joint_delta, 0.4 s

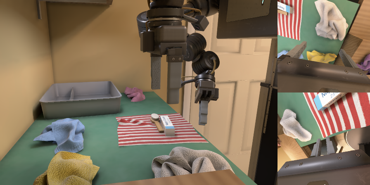R joints 72 -3 -121 116 -38 -52 27, 310 95 55, 23 49 -84, -27 -80 -54, 18. L joints 94 39 -98 105 -84 2 156, 505 280 209, -1 0 -100, 0 100 0, 110. Torso joints 788. Base. Camera 623 668 301, -17 -96 -24, -99 17 0

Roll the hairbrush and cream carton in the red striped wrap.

R590487528486295766495500 L499499500497501500498500 B500500500
